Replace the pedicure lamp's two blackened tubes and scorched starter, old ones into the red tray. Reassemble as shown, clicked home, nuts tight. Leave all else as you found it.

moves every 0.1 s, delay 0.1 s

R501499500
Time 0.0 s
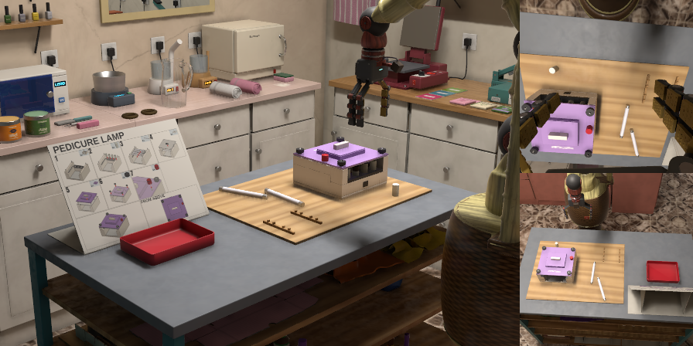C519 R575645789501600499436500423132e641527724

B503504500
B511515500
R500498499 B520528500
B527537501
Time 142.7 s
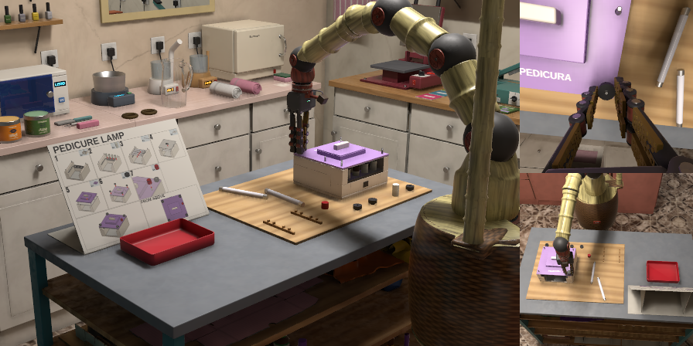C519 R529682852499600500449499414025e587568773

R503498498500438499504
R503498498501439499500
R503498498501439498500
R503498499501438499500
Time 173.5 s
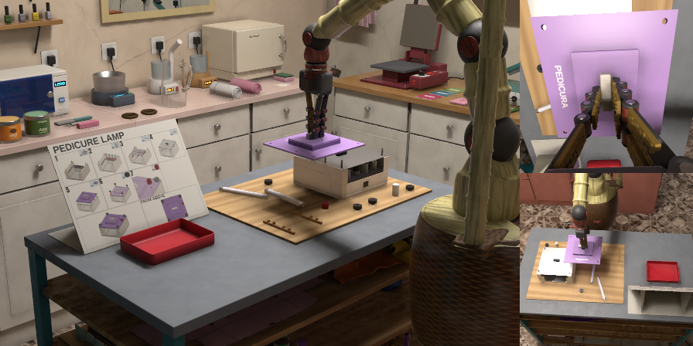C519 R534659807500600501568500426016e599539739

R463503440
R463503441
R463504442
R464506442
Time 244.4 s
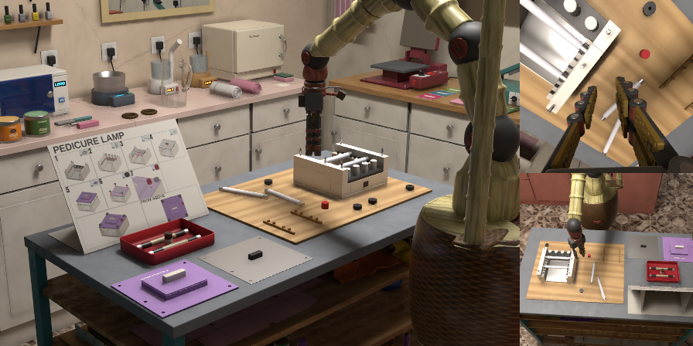C519 R536676822501600500483500401029e593550754

R459541487500540501500
R469541490500534502500
R482535494500524502500
R493526497500513502500
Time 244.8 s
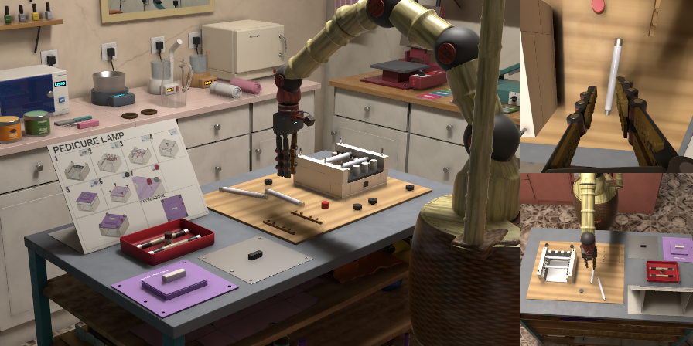C519 R518692817501600500433501426029e580561757

R499513500500505502500
R501504500
hold
R502499499500500500500
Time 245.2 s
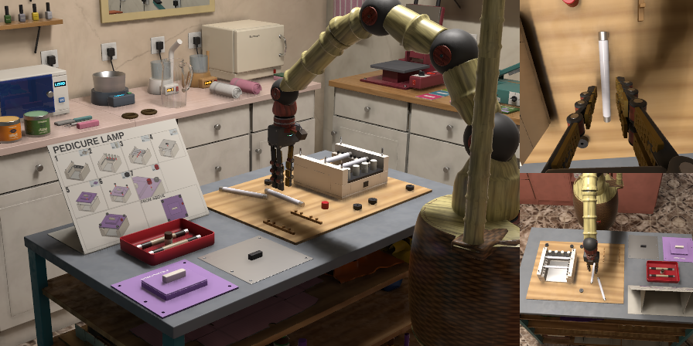C519 R516699816500600500425500434029e577565759

hold
R501499500
R502504499
R503514498
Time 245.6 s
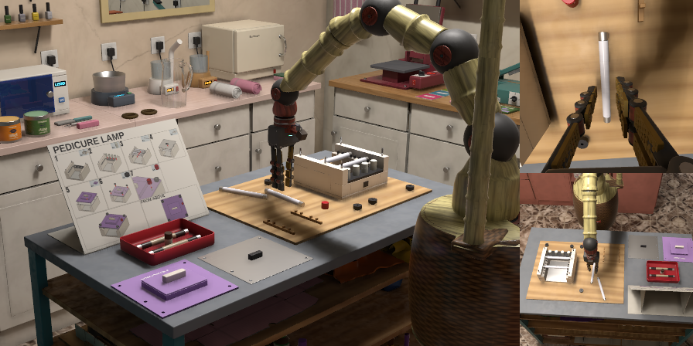C519 R516700816500600500425500434029e577566759

R504522497
R502522499
R501515500
hold
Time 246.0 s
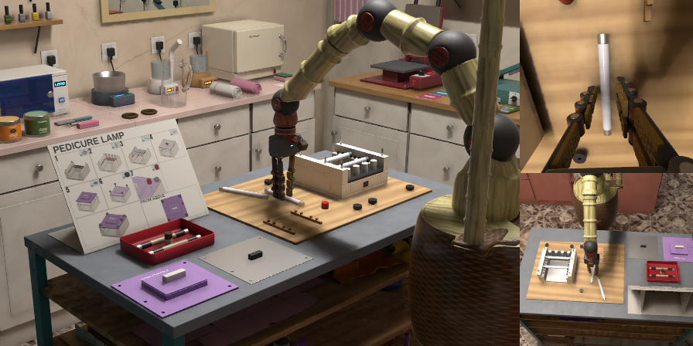C519 R516708816500600500425500434029e575569761

hold
R502498499500500500490
R501499500500500500471
R501499500
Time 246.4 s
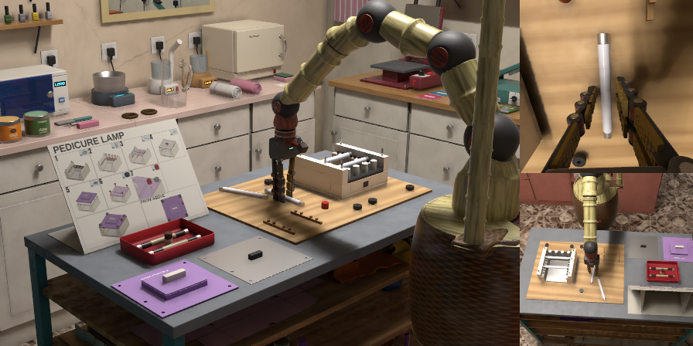C519 R517709816500600500425500434029e575570761

R501498500
hold
hold
hold
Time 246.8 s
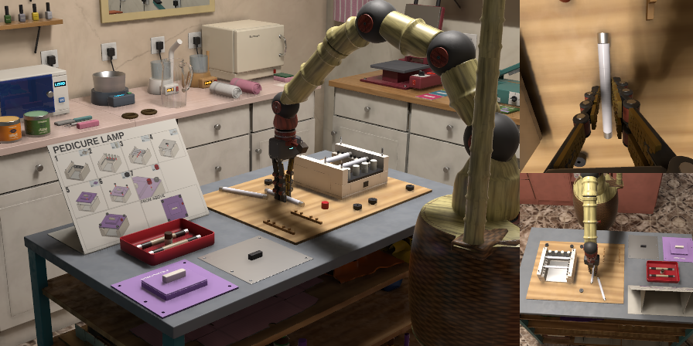C519 R516709816500600500425500434016e575570761

hold
hold
hold
hold
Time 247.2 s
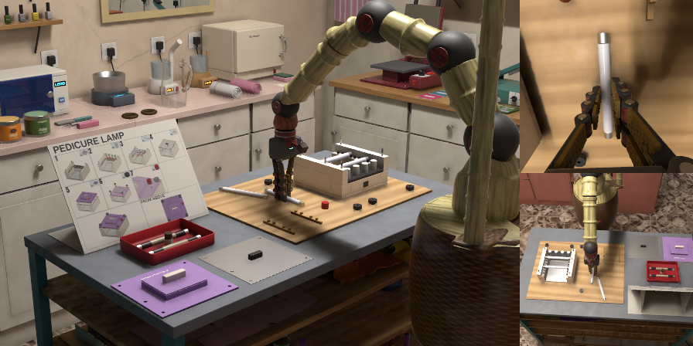C519 R516709816500600500425500434015e575570761

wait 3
R502498500
hold
hold
R501499500
hold
hold
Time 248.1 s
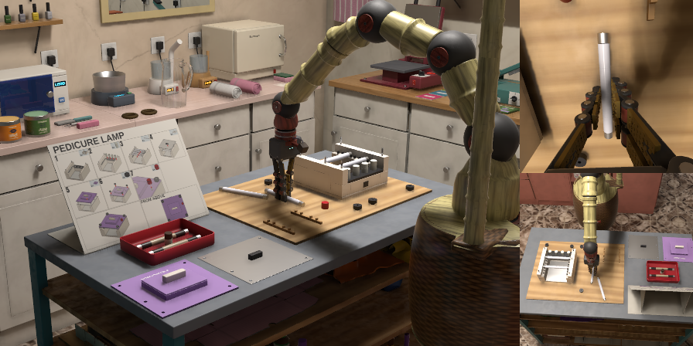C519 R517709816500600500425500434015e575570761

R501485500
R501471500
R501457500
R503453500500502500500
R509449506500512500500
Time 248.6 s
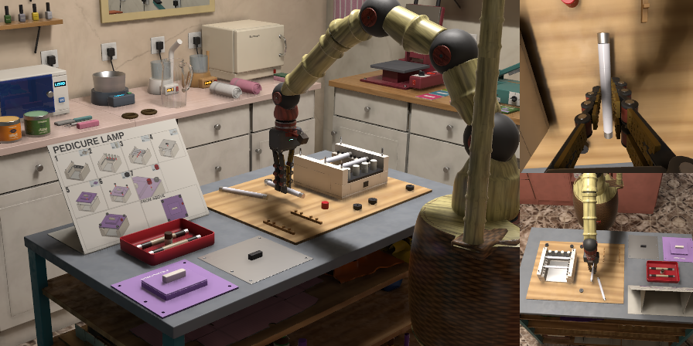C519 R517700816500600500425500434015e578565759

R518448513500524500500
R531452523499535500500
R542459531499543500500
R550468537499547500500
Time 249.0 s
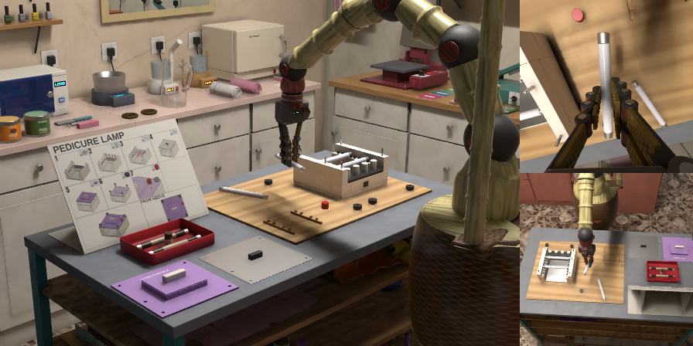C519 R523680821500600501409500459015e586555755

R553474540500547500500
R555482540500547499500
R554488540500547499500
R551498538500544499500
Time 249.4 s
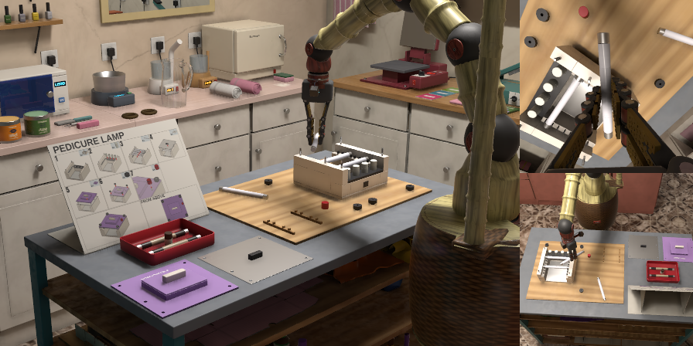C519 R546669838500600500405500531015e600551761

R546507534500539500500
R532520523501527500500
R518528512501515500500
R506528503501506499500
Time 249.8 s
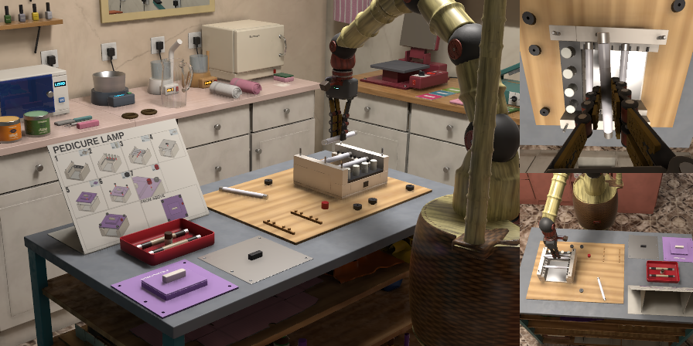C519 R561673850499600499428500570015e604553767

R501523499
R500513498
hold
hold
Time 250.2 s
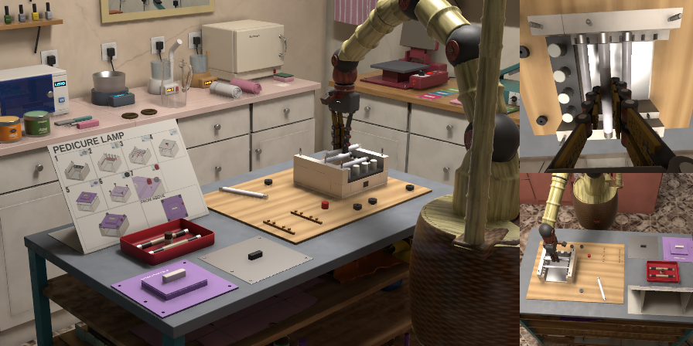C519 R563683851500600499432501574015e603558771

hold
hold
hold
R499498498
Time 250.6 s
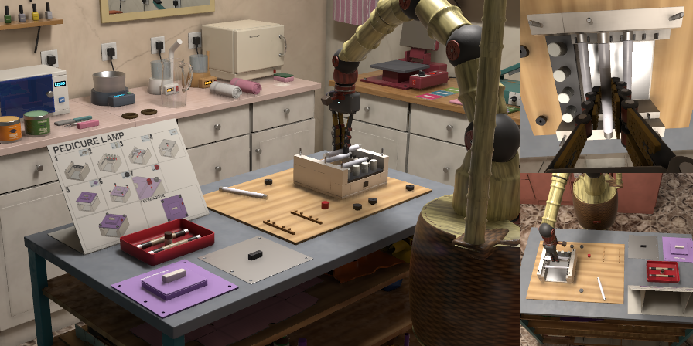C519 R563683851500600500432500574015e603558771

R498498498
hold
R500498498
hold
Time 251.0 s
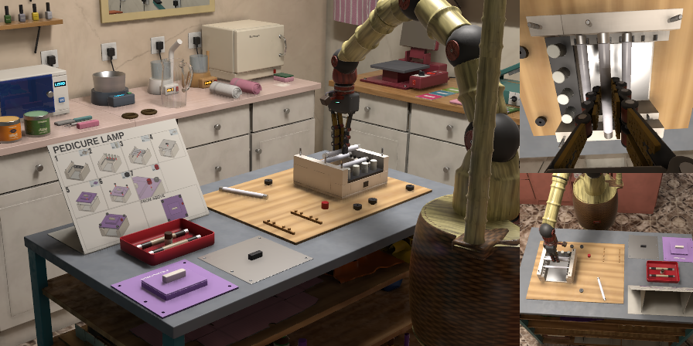C519 R562683851500600500432500573015e603558771

hold
hold
R500499499
R501500500
R501506499
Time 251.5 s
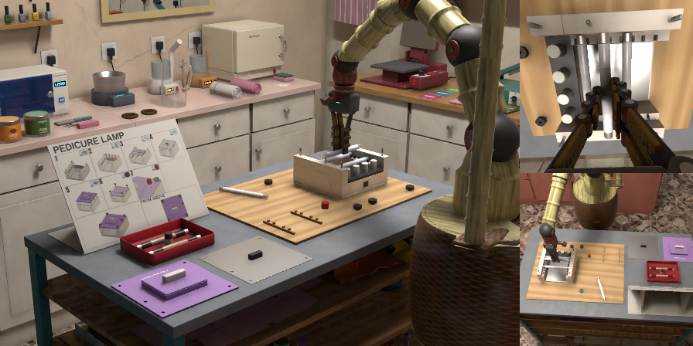C519 R562683851500600500432500573015e603558771

R501512499
R500516498
R501517498
R501517498499499501500
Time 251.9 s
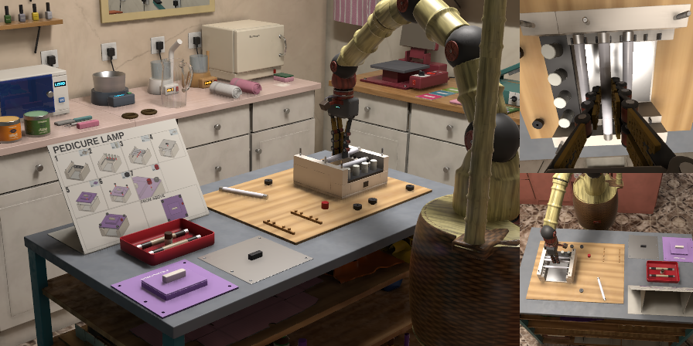C519 R562687851501600501432500574015e602559772

R501510499
R501505498
R502507497
R502509497
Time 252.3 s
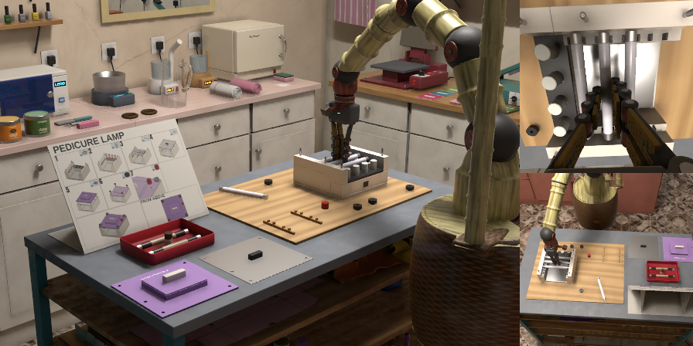C519 R562692851498600499432499573015e602562774

R502510497
hold
R502510497
hold
